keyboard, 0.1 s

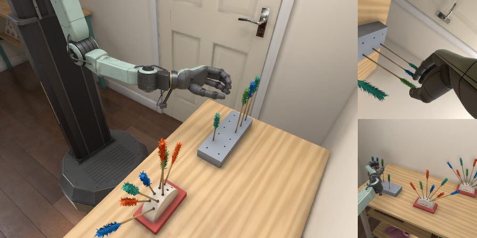R 156 500 682, 84 9 -53, 53 -1 85, 23, tips 19 35 149, 27 77 150, 5 78 150, -16 78 145. Base. Camera 1492, 0 68 74, 100 -1 0

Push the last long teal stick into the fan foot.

> d14 f2 w17 q1
